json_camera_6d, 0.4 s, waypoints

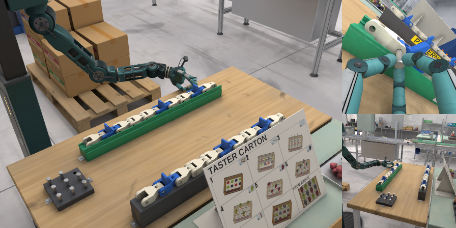R 102 -139 1638, 60 43 -67, -79 24 -56, 10, tips 0 -13 152, 12 7 152, -11 6 152. Base. Camera 921, -4 -80 -59
{"arm": {"position": [0.102, -0.139, 1.638], "rotation": [0.084, -0.871, -0.483, -0.793, 0.236, -0.563], "gripper": 0.010, "thumb": [0.000, -0.013, 0.152], "index": [0.012, 0.007, 0.152], "middle": [-0.011, 0.006, 0.152]}, "base": [0.000, 0.000, 0.000]}

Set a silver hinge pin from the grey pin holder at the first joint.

{"arm": {"position": [0.113, -0.131, 1.627], "rotation": [0.085, -0.870, -0.486, -0.792, 0.236, -0.562], "gripper": 0.000, "thumb": [0.001, -0.002, 0.146], "index": [-0.005, -0.004, 0.142], "middle": [0.004, 0.000, 0.143]}, "base": [0.000, 0.000, 0.000]}
